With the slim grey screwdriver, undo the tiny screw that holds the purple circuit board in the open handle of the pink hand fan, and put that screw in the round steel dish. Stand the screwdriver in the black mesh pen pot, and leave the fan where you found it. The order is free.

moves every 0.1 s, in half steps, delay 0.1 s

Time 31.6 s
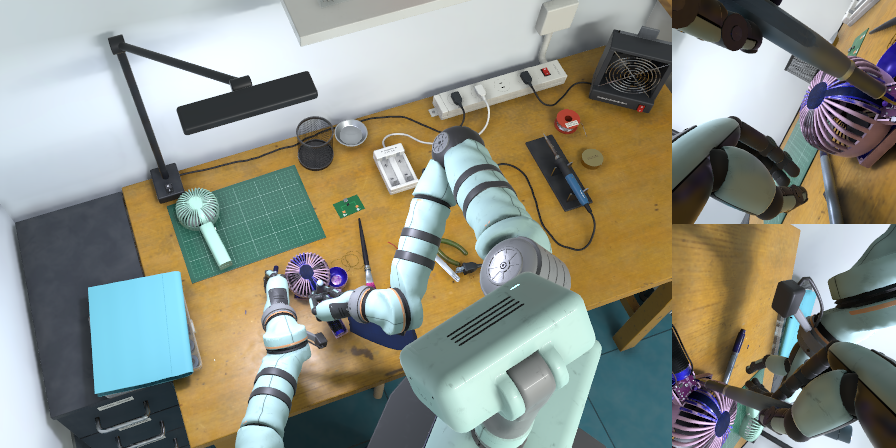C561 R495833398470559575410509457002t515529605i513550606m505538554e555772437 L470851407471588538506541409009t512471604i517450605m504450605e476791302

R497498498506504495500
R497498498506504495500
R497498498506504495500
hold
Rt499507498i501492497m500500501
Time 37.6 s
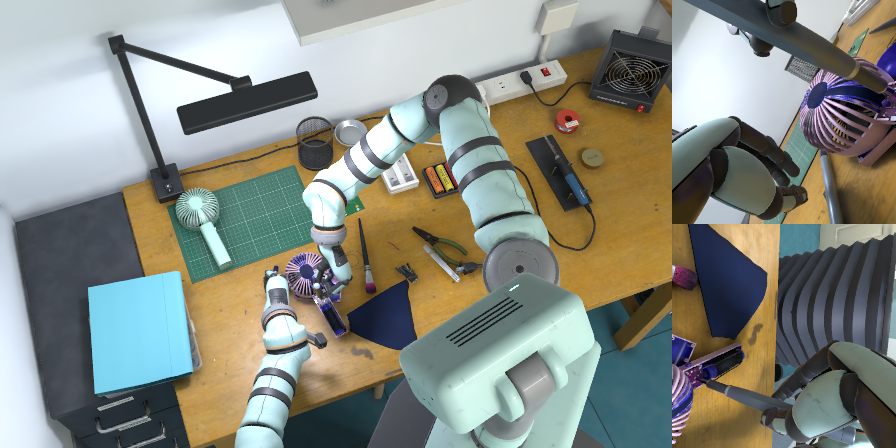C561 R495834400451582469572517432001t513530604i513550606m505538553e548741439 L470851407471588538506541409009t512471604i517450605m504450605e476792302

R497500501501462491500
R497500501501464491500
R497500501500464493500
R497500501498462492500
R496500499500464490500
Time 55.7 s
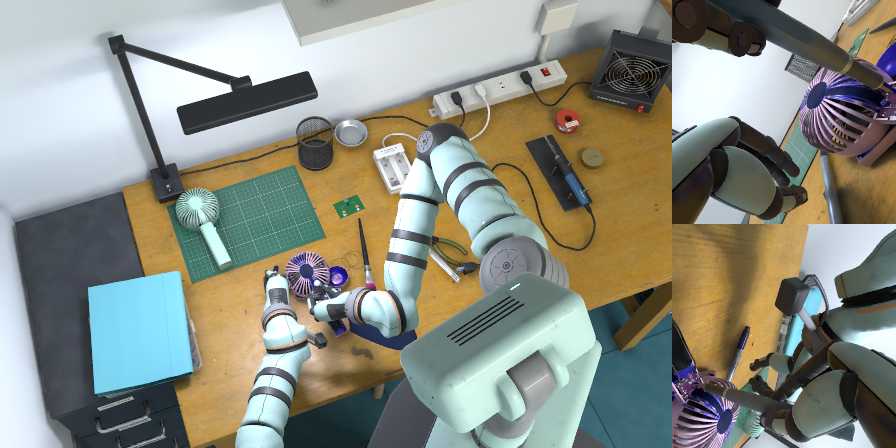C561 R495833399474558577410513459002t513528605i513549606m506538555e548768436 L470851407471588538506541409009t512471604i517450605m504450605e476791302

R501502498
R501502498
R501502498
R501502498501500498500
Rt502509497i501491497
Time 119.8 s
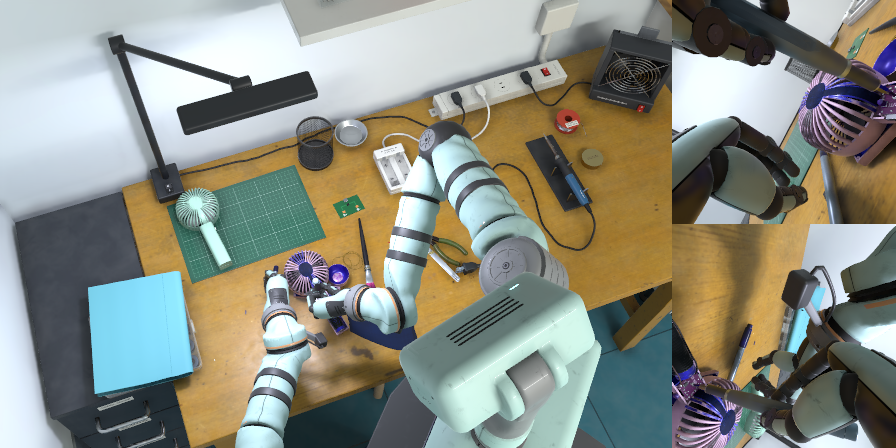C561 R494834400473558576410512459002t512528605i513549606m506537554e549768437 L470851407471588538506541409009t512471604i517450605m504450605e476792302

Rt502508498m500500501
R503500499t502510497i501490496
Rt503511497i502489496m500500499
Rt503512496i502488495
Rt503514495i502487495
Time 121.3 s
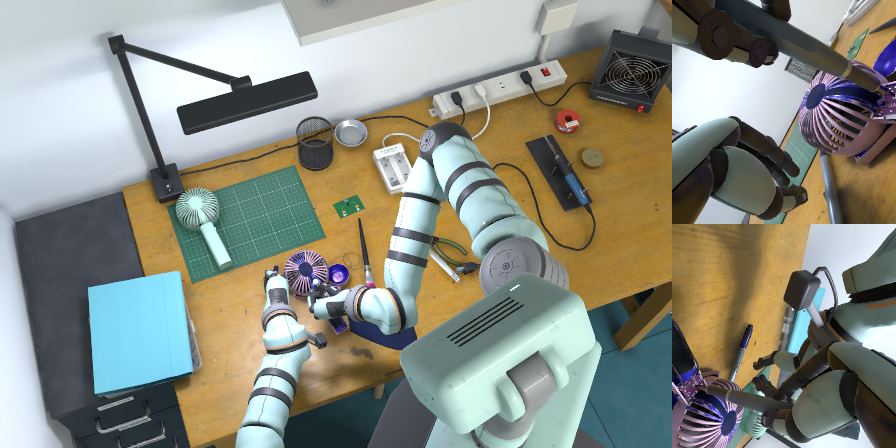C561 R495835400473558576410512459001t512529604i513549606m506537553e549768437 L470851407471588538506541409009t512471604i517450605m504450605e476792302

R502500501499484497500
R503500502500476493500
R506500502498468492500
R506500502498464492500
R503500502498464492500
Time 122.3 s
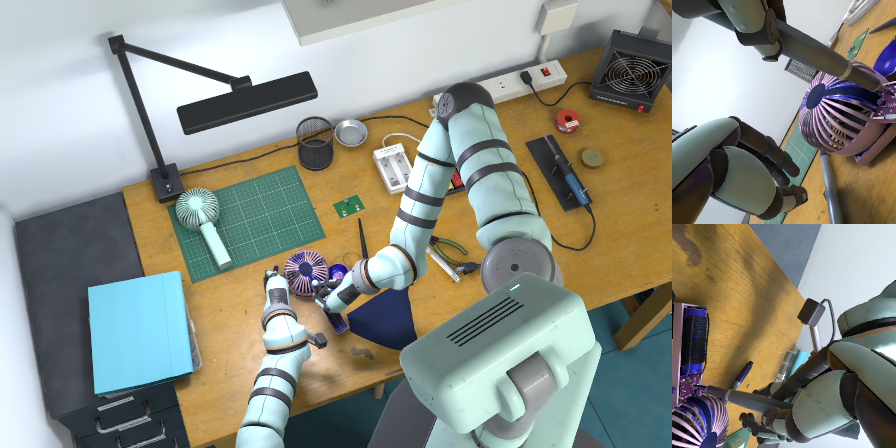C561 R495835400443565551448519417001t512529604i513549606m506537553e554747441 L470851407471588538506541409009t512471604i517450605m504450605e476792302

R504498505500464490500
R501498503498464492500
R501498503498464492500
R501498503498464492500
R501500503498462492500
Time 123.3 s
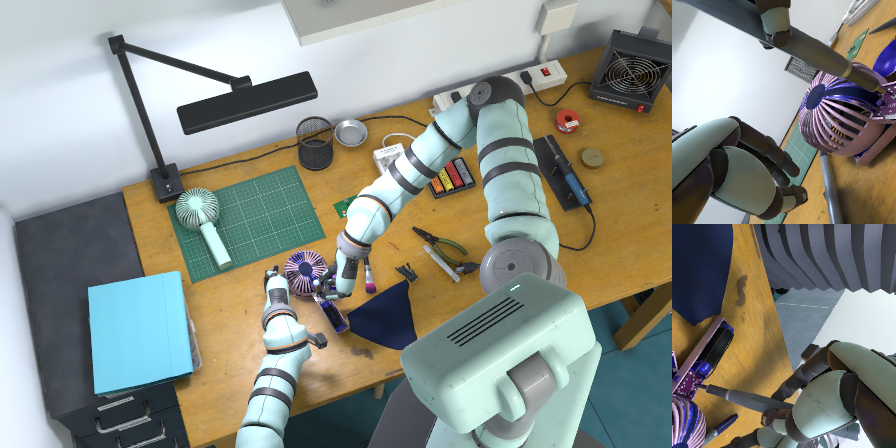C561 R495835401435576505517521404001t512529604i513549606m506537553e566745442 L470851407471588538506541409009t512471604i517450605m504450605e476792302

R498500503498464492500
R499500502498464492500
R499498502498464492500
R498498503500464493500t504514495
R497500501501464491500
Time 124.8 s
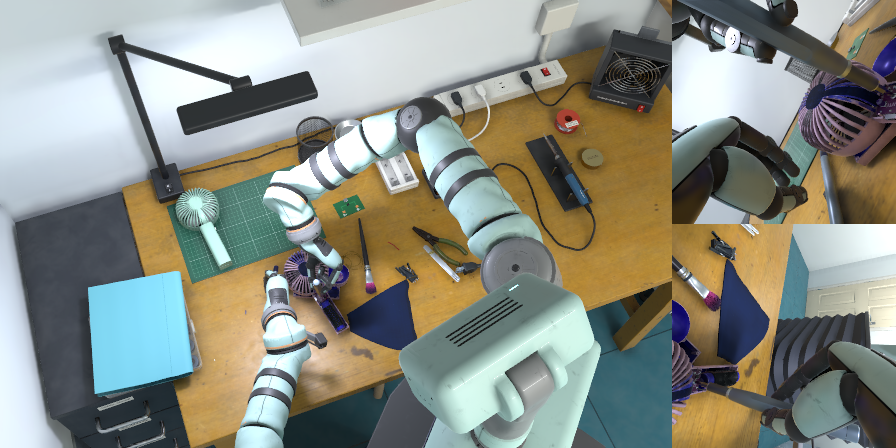C561 R494834402480585452594503467001t513529604i513549606m506537553e538750435 L470851407471588538506541409009t512471604i517450605m504450605e476792302

R497500501501464491500
R498500499501462491500
R497500498500462493500
R497500498500464493500
R498500496500464493500
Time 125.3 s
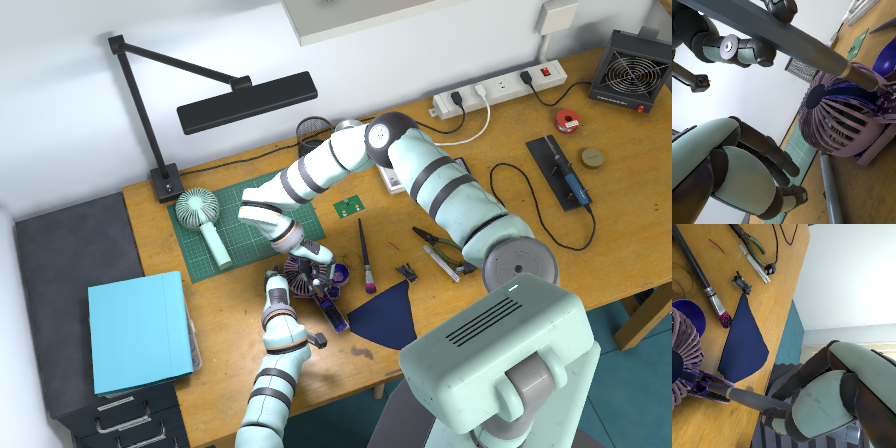C561 R494834402504585448600496501001t513529604i513549606m506537553e525751428 L470851407471588538506541409009t512471604i517450605m504450605e476792302

R498502496501462491500
R497502498501462491500
R497500498500464493500
R499500497499472494500
R501500496501480496500
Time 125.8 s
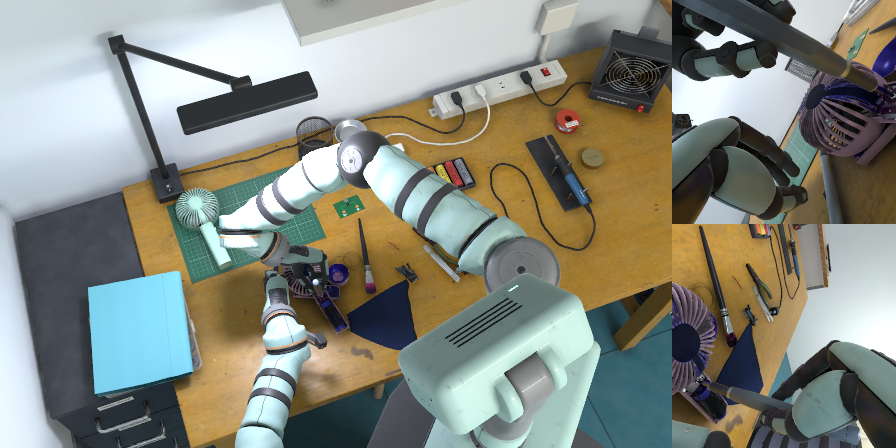C561 R494834402527584453593489534001t513529604i513549606m506537553e514750419 L470851407471588538506541409009t512471604i517450605m504450605e476792302

R502496497501488498500
R502492497
R501486496
R502482494t500510497i502489496
R502486494t499506499i501493498
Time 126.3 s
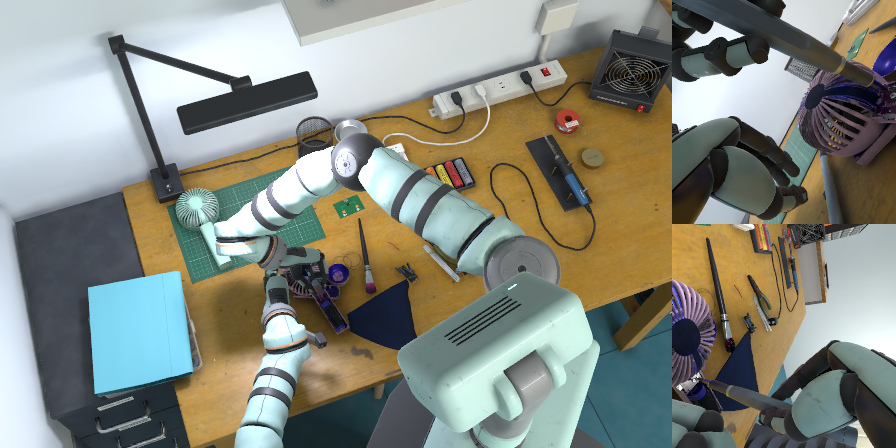C561 R494833402532583455591488541001t514529604i513549606m506537553e512749417 L470851407471588538506541409009t512471604i517450605m504450605e476792302

Ri501492498m500500501
Rt500507498
hold
hold
hold
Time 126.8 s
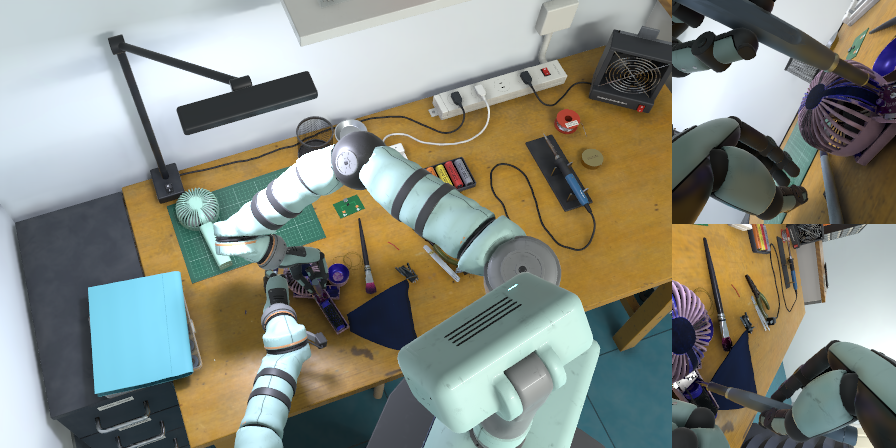C561 R494832401532583455591488541002t513528605i513549606m506537554e512748417 L470851407471588538506541409009t512471604i517450605m504450605e476792302

hold
hold
hold
hold
hold
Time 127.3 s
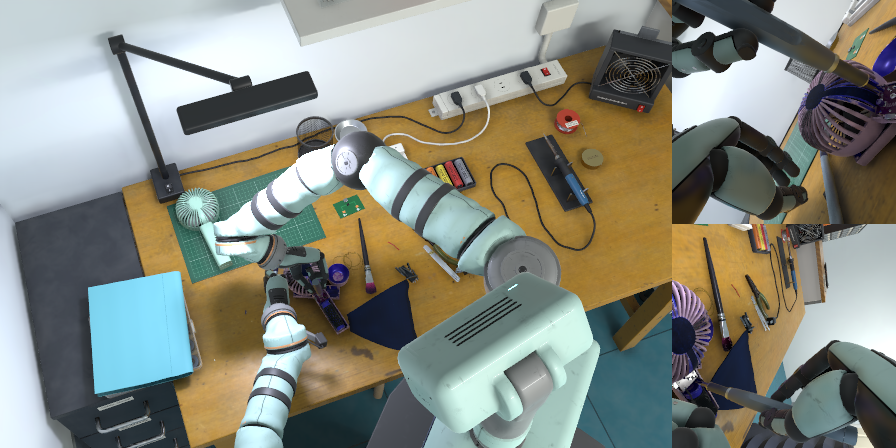C561 R494832401532583455591488541002t513528605i513549606m506537554e512748417 L470851407471588538506541409009t512471604i517450605m504450605e476792302

hold
R504494498501512503500
R507492497501528506500
R508494498500548510500t500509497
R510496500502566516500t500510497i502490497
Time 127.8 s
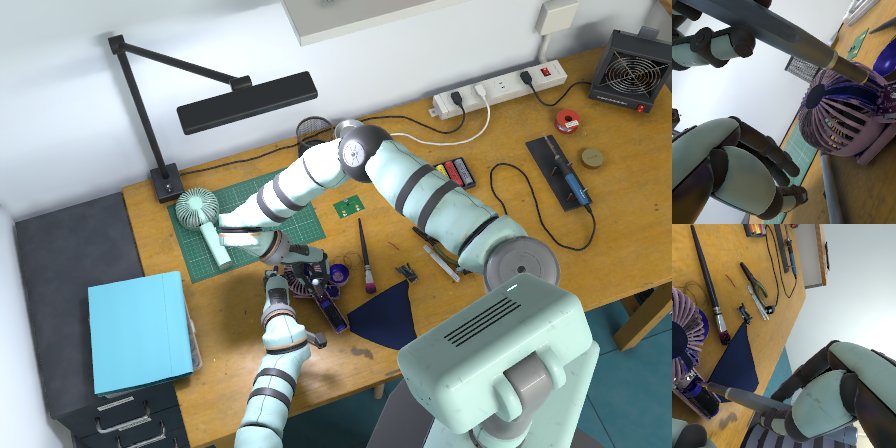C561 R494831401522585451596490526002t513528605i513549606m506537554e515748420 L470851407471588538506541409009t512471604i517450605m504450605e476792302

R510496500502572516500t500511497i502489496
R508496498502574516500t500512496i502487495m500500499
R509496497502574516500t501513496i502486495
R511494495500572517500t502515495i503486494e592496543
R509496494500574517500e590492535
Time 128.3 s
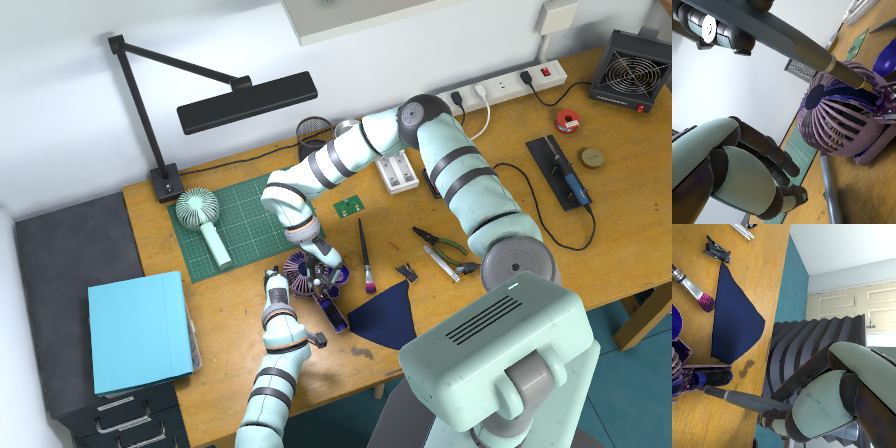C561 R495832401475586455591505460002t512529605i513548606m506537553e538749436 L470851407471588538506541409009t512471604i517450605m504450605e476792302

R507496493500574517500i502486494
R507496493500574517500
R507498493502574516500
R506498492503572517500
R504498491503570517500
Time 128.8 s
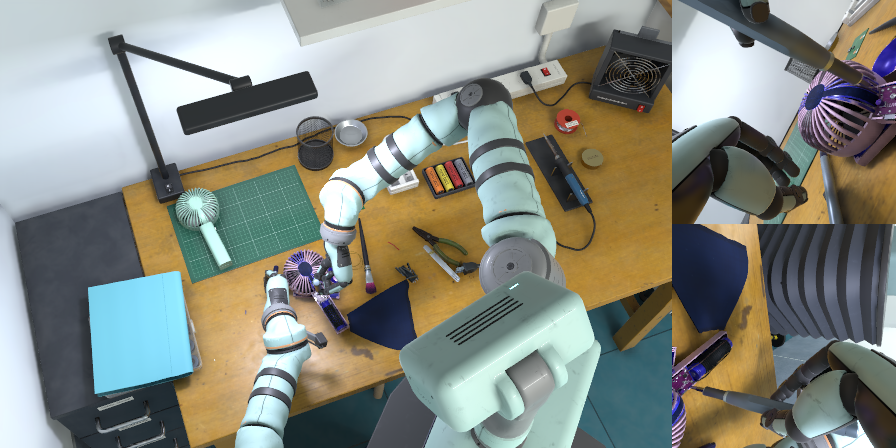C561 R495832401441580488542518411001t512529605i514548605m506537553e562747442 L470851407471588538506541409009t512471604i517450605m504450605e476792302

R504498491502562516500
R502496487500552514500
R500494486498546513500e436442488 Le504500505
R499494487498554513500e439470490
R500498493503566514500e469516496
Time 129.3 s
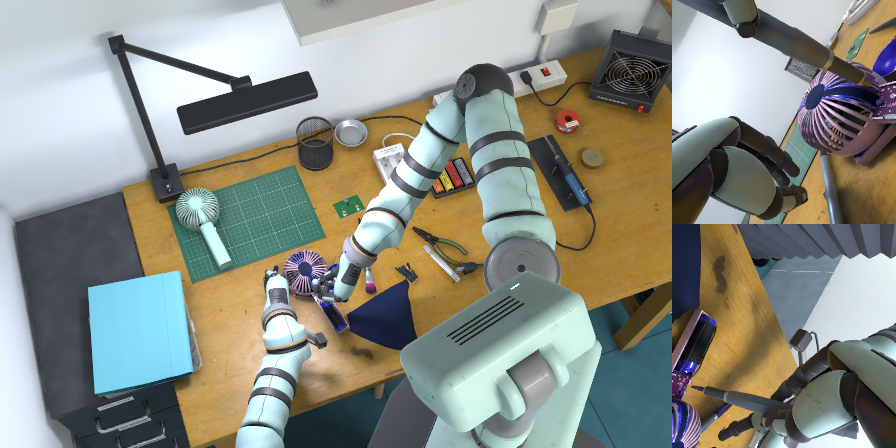C561 R494831400434571524487520403001t512529605i514548605m506537553e560737441 L470851407471588538506541409009t512471604i517450605m504450605e476792302

R502500494506572516500e483552503
R504502493504572515500
R503502492504568515500
R497502491504562515500
R496502492504552512500
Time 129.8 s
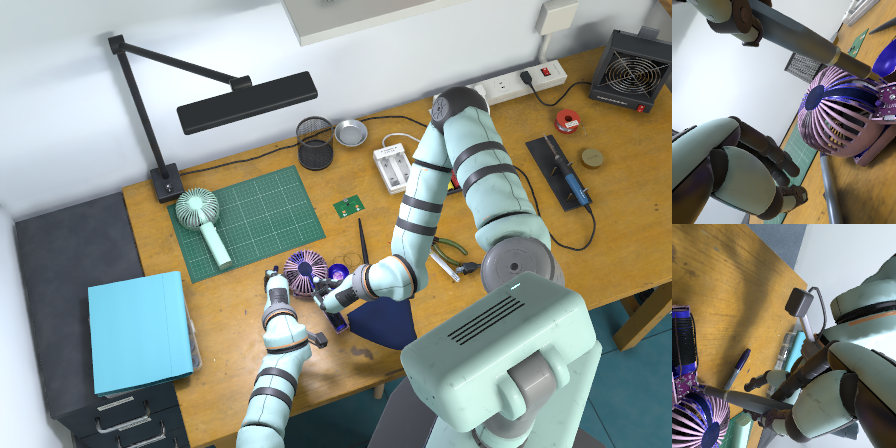C561 R495832400455562564428517433001t512529605i513548605m506537553e552750440 L470851407471588538506541409009t512471604i517450605m504450605e476792302

R497500493502542511500e480566484
R499500494502530508500
R499500494501518506500
R499498494501510503500t503512497i501490497
R499496497t503508498i501494498
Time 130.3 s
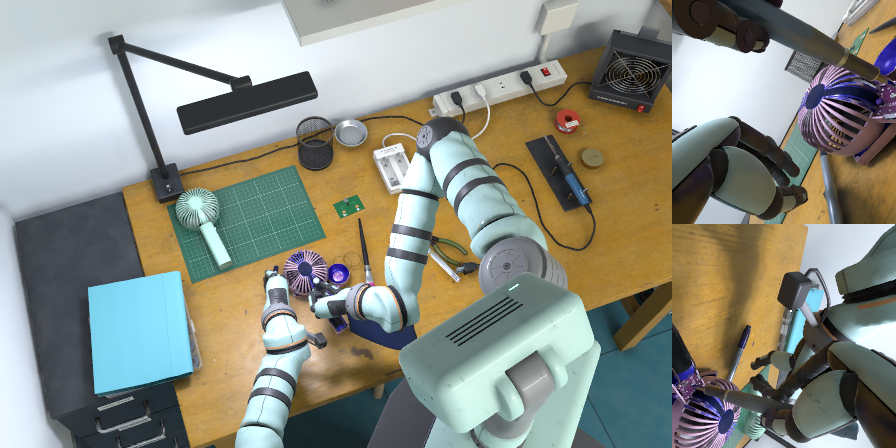C561 R495833400473559576410512458001t512529605i513548605m506537553e547765437 L470851407471588538506541409009t512471604i517450605m504450605e476792302

hold
Rt501507498m500500501
hold
hold
R499498497503502499500
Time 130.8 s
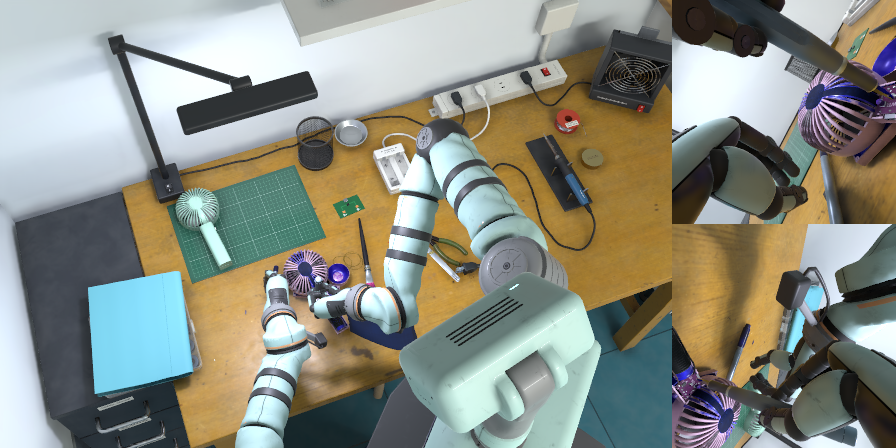C561 R495833400473559576410512459002t514529605i513550606m506537554e547766437 L470851407471588538506541409009t512471604i517450605m504450605e476792302

R498498499507504497500
R498498499508504496500
R498498499507502497500
R498498499504502498500
hold
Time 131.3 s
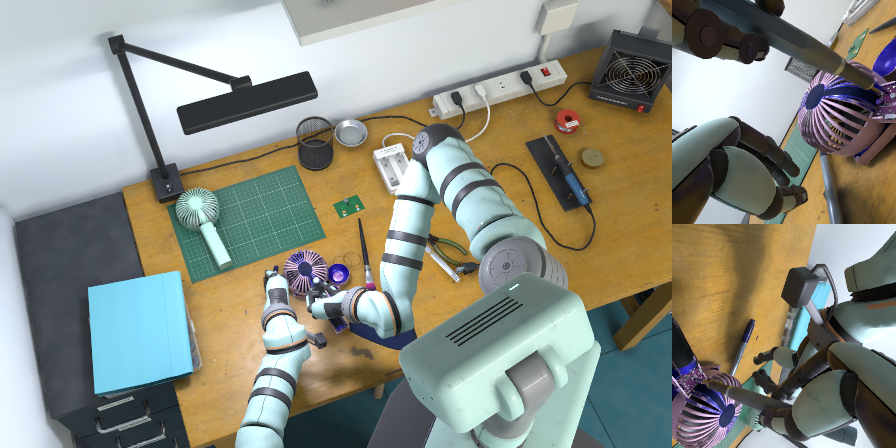C561 R494833401477555580409517462002t514529605i513550606m506537554e546768436 L470851407471588538506541409009t512471604i517450605m504450605e476792302

hold
hold
R502496497497498501500
Rt499507498i501492498m500500501
R501498498500500500500
hold
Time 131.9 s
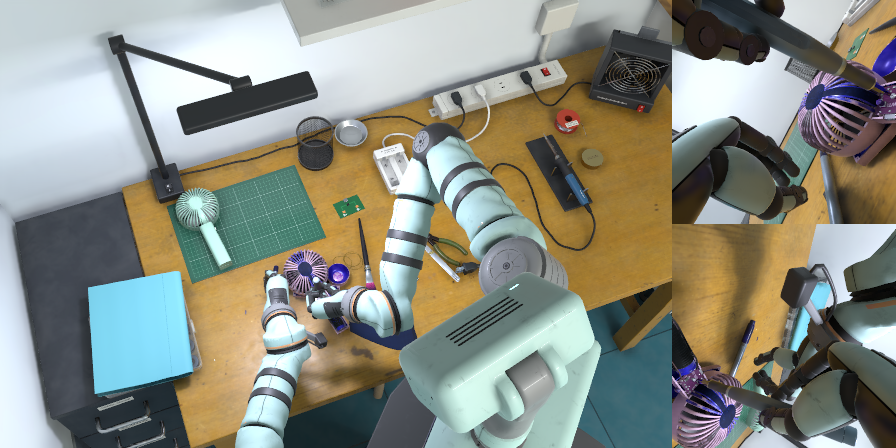C561 R494833400477556579409516462002t514529605i513550606m506537554e546768436 L470851407471588538506541409009t512471604i517450605m504450605e476792302

hold
R502496497499498502500
R504494498498498503500
R503494499496498502500
R501496498496496502500
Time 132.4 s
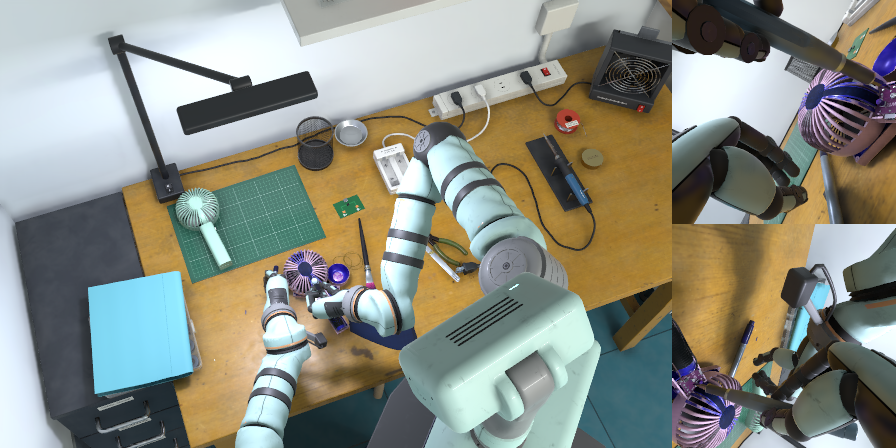C561 R494833401476557579409515461002t513529605i513550606m506537555e547768436 L470851407471588538506541409009t512471604i517450605m504450605e476792302

hold
R502496497499500502500
hold
hold
R499498497
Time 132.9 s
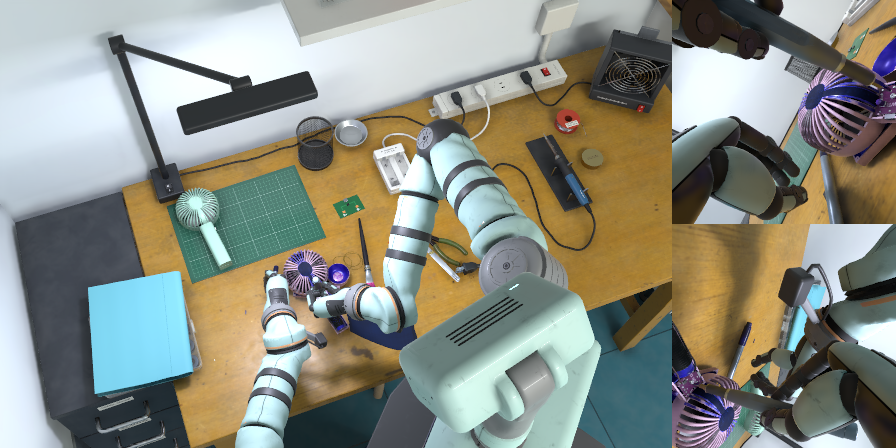C561 R495833401474558577410513459002t513529605i513550606m506537555e548766437 L470851407471588538506541409009t512471604i517450605m504450605e476792302

R498500499499498502500
R500502500
R503504499
hold
R501502498
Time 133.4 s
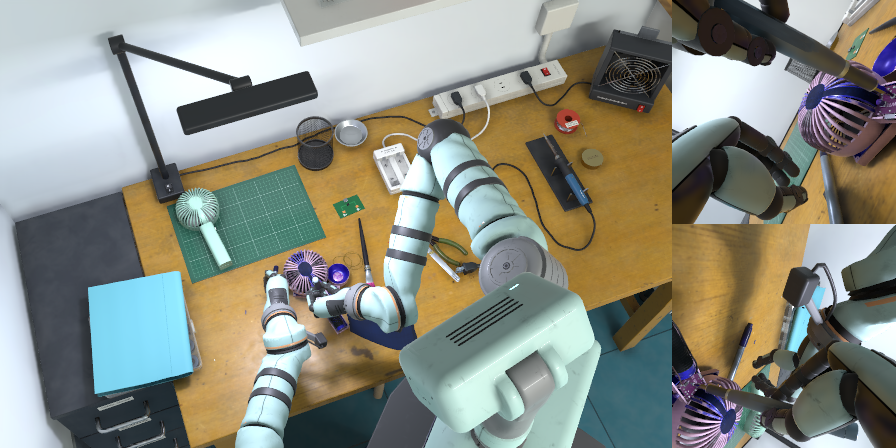C561 R494834401472558576410512458002t512529605i513550606m506537555e548767437 L470851407471588538506541409009t512471604i517450605m504450605e476792302

hold
Rt501508498i501491497
Rt502509497i502490496m500500499
Rt502511497i502488496
Rt502513495i502487495
R503500499501492498500t503514495i503486495m500500499
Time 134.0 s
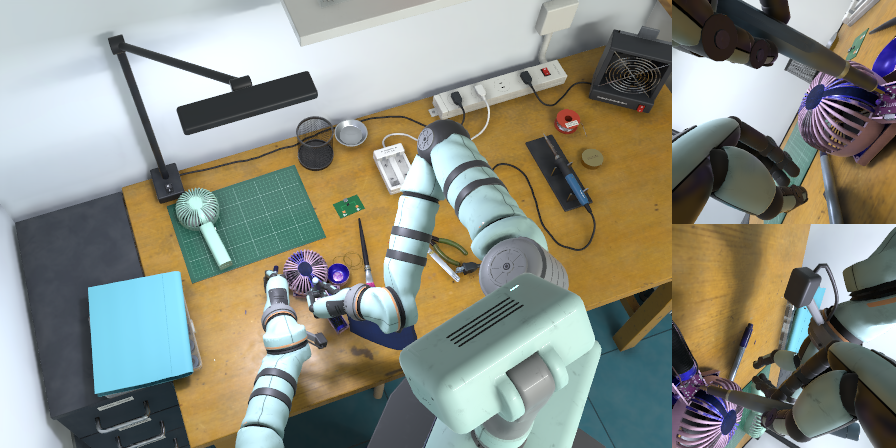C561 R494835401472558576410512458002t512529605i513549606m506537554e548767437 L470851407471588538506541409009t512471604i517450605m504450605e476792302

R503500499499484497500t503515495i503485494
R503498502499474494500t503514495e503456509
R505500503498468492500
R505500503498464492500
R505498503500464490500
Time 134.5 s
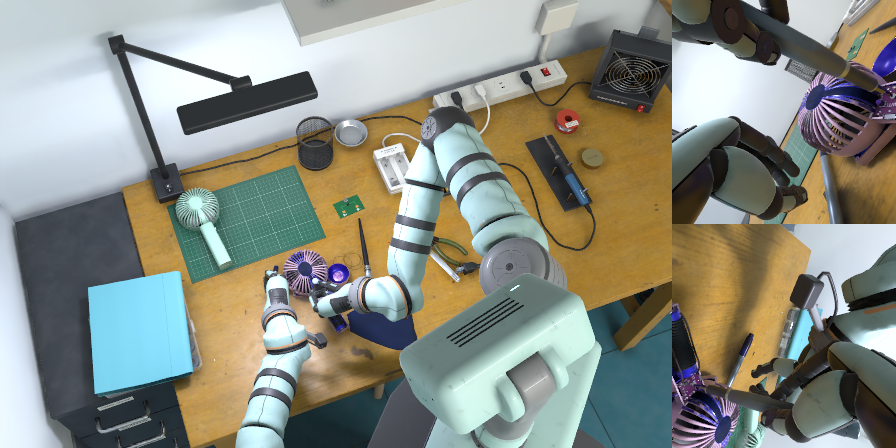C561 R494835401461560570419515443001t512529604i514549606m506537553e549759439 L470851407471588538506541409009t512471604i517450605m504450605e476792302

R505498503500464490500e510448507
R503500502498464492500
R502500504498464492500e526464508
R502500504500462490500
R505498503500462490500
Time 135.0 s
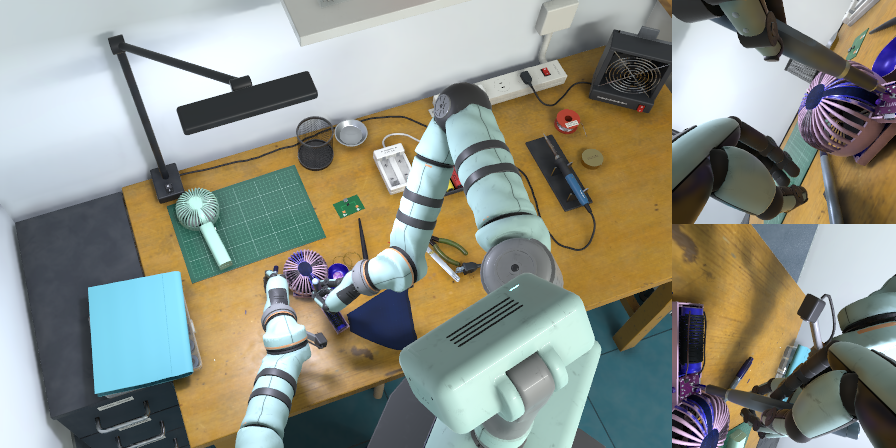C561 R495835401444564553445519419001t512529604i514549606m506537553e554747441 L470851407471588538506541409009t512471604i517450605m504450605e476792302

R502498504500464490500
R501500503498464492500
R501498503498464492500
R502498504500464490500
R501500503500464490500
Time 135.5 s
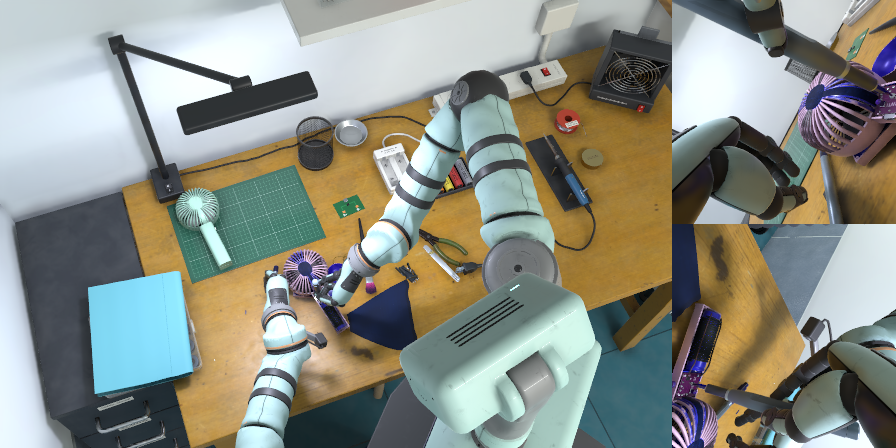C561 R495835401434569531478521405001t513529604i514549606m506537553e559740441 L470851407471588538506541409009t512471604i517450605m504450605e476792302

R501500503498464492500
R502498504500464490500
R503498507500464490500
R499500504498464492500
R499500502498464492500t503514495
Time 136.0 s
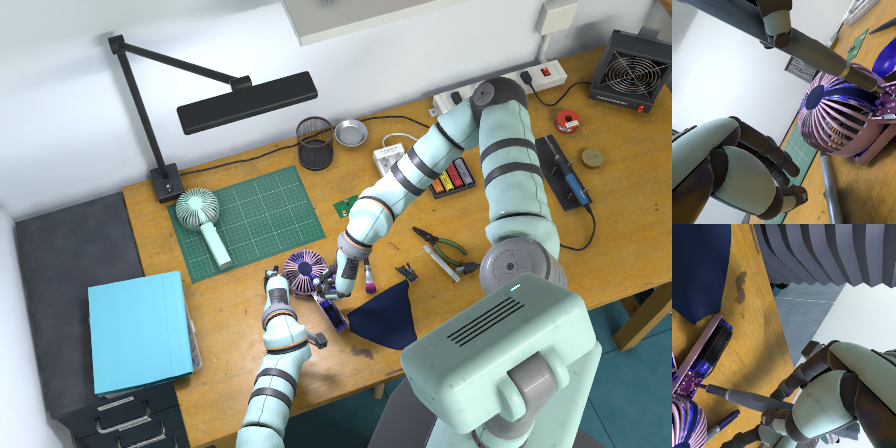C561 R495835402434575507513521403001t512529604i514549606m506537553e568747442 L470851407471588538506541409009t512471604i517450605m504450605e476792302

R499500502498462492500
R498498503500462493500
R498500503500464493500
R499500502498464492500
R497500501500464490500
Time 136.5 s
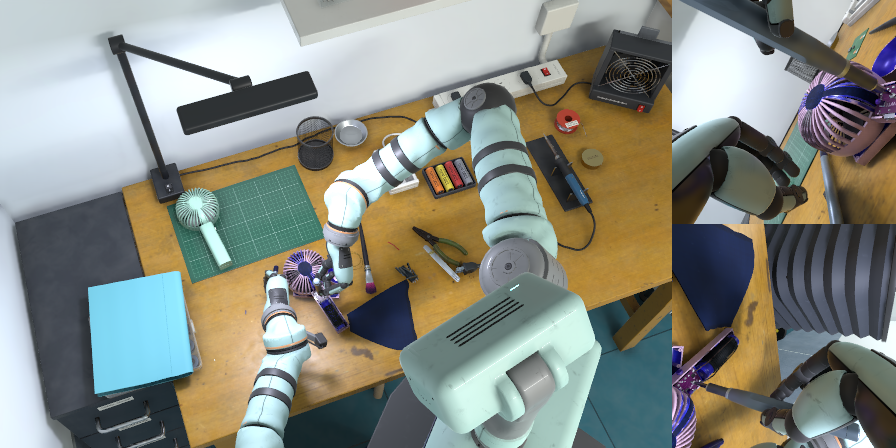C561 R495835402441579484547517413001t513529604i514549606m506537553e563750442 L470851407471588538506541409009t512471604i517450605m504450605e476792302

R496500502501464491500
R496500502500464493500
R497500501500464493500
R497500501501462491500
R497500501501462491500
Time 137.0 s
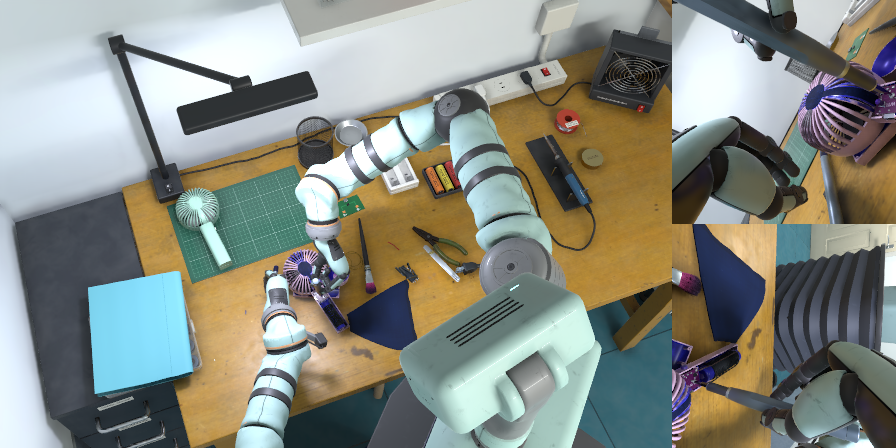C561 R495834402457583465575511434001t513529604i514549606m506537553e552751440 L470851407471588538506541409009t512471604i517450605m504450605e476792302

R497500501501464491500t504514495i501486495
R497500501501464491500
R497500501500462493500
R498500499498462492500
R497500498500464490500
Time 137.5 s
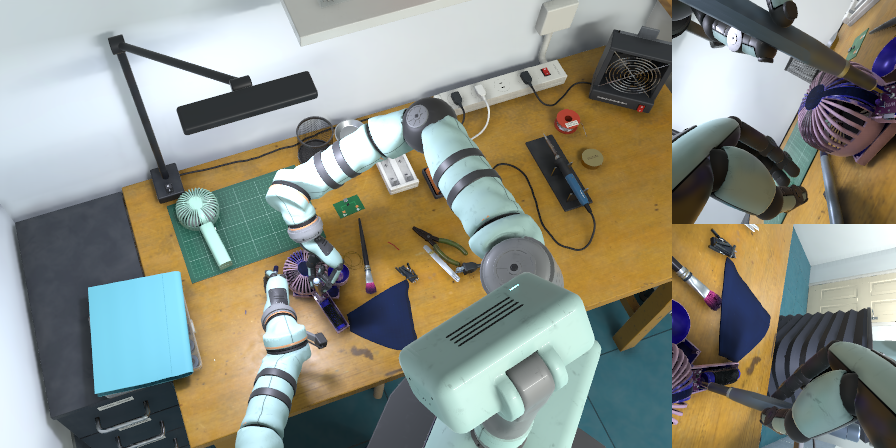C561 R494834402478585452593504465001t514530604i513550606m506537553e539752436 L470851407471588538506541409009t512471604i517450605m504450605e476792302

R497500498501464491500
R497500498500464493500
R497498498500464493500
R497498498501464491500t501513496i503485494
R498498496501464491500
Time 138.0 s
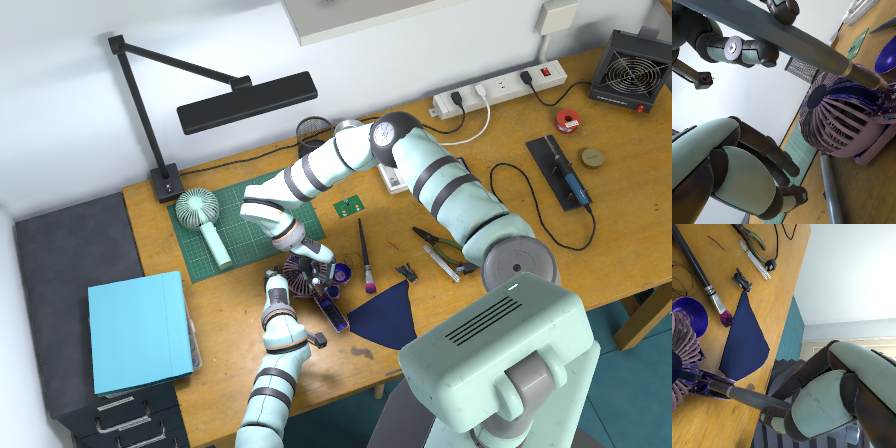C561 R494835403502585448600496498001t515530604i513550606m506537553e526752429 L470851407471588538506541409009t512471604i517450605m504450605e476792302

R498498496500462493500
R498498496500462493500
R498498496500466493500
R498500496502472494500
R499498497501480496500
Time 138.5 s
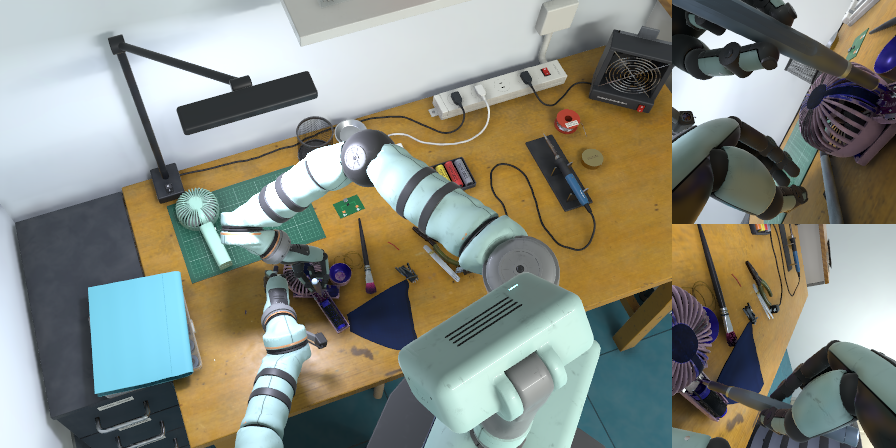C561 R494835402526583452594489532001t514529605i514549605m506537553e515752419 L470851407471588538506541409009t512471604i517450605m504450605e476792302

R501494496499490497500
R501490496
R502484494t501511497i501490497
R502480494t501508498i500494498
hold
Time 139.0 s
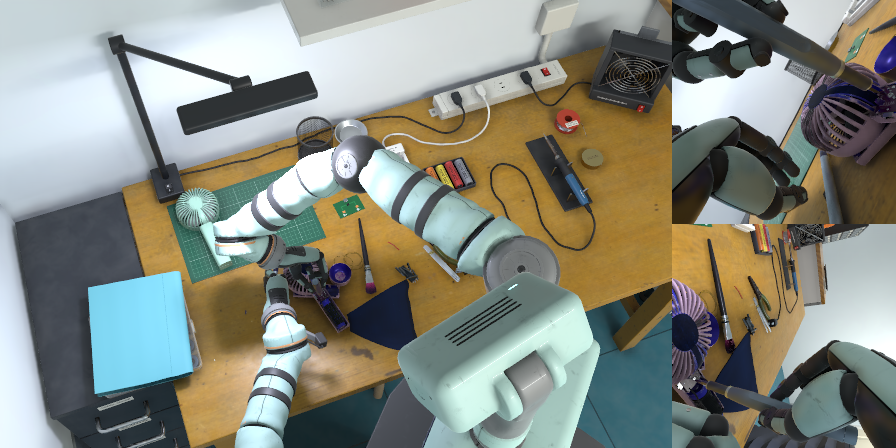C561 R494833402533583455590487541002t514529605i514549606m506537553e512750417 L470851407471588538506541409009t512471604i517450605m504450605e476792302

R502494497t500507498i500493498m499500501
hold
hold
hold
hold
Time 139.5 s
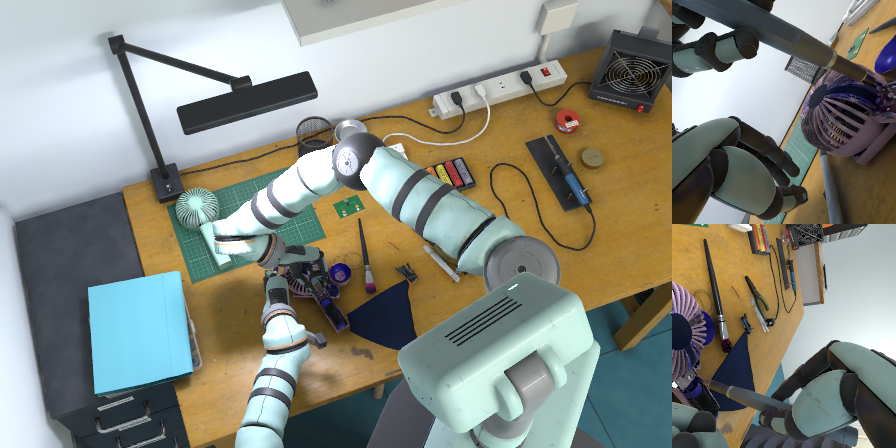C561 R494832402533583455590487541002t514529605i513550606m505537554e513749417 L470851407471588538506541409009t512471604i517450605m504450605e476792302

hold
R502494497501512503500
R504492498502528508500
R508494498502548511500t500508498i501491497
R510496500502564516500t500509497i502490496
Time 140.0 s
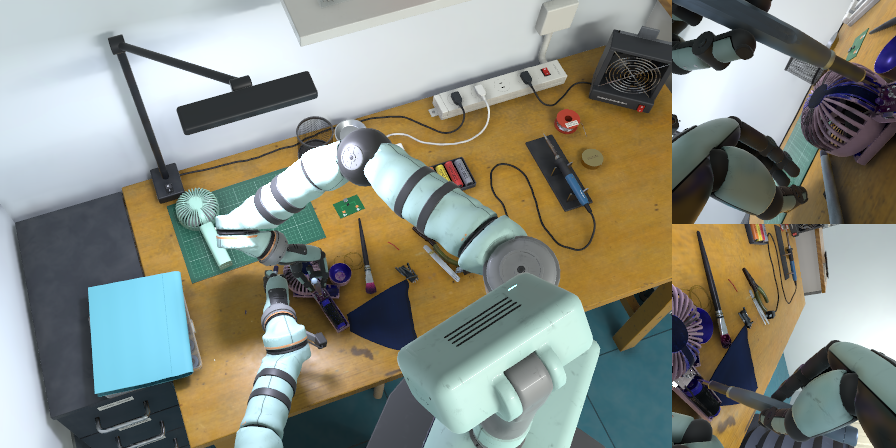C561 R494831402526584452594489531002t514529605i513550606m505537554e516749420 L470851407471588538506541409009t512471604i517450605m504450605e476792302

R510496500502572516500t500511497i502488496m500500499
R510496500502574516500t500512496i502488496e585502556
R509496497500574517500t501514495i502487495
R509494494500574517500t501515495i502485495
R509496494500574517500
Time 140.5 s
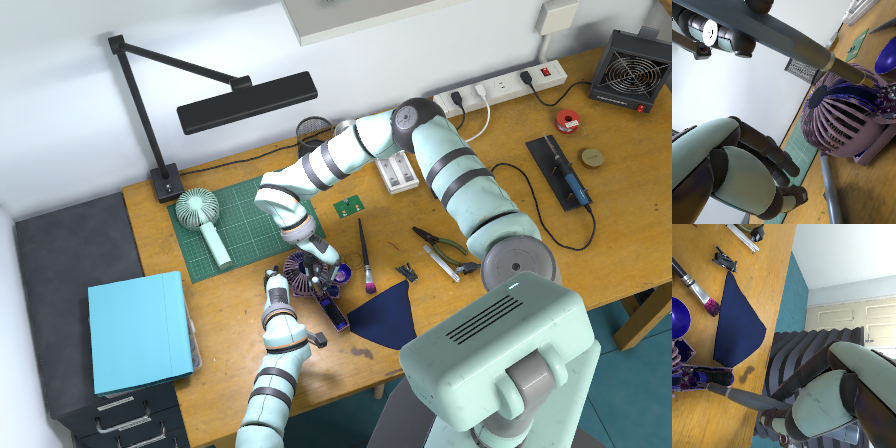C561 R494832402480586453594504467001t513529605i513549606m505537553e538750436 L470851407471588538506541409009t512471604i517450605m504450605e476792302

R509496494500574517500
R507496493500574517500i503485494
R506496492500574517500
R506496492500572517500
R507498490502570516500e544480503
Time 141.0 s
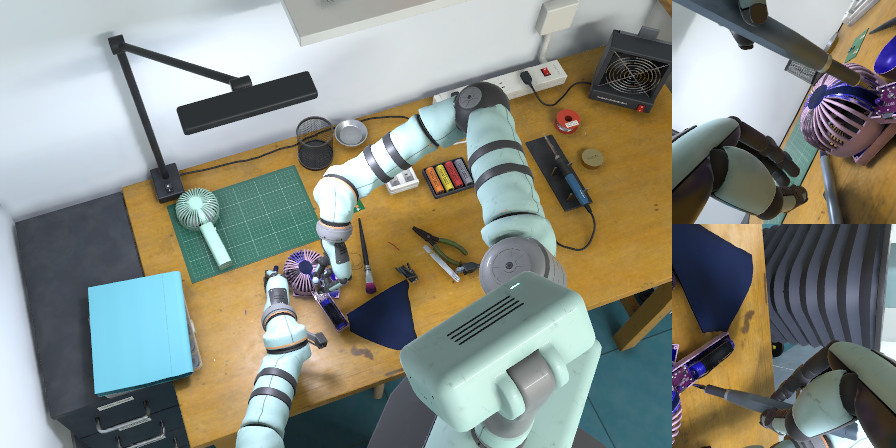C561 R495831401443580483548517414001t513529605i514549606m505537553e563749442 L470851407471588538506541409009t512471604i517450605m504450605e476792302

R504498491501556513500
R501496491502540511500
R501498488500532510500
R501496488499530509500e439448490 Le502498504
R501494488499538509500e424450484 Le502500504
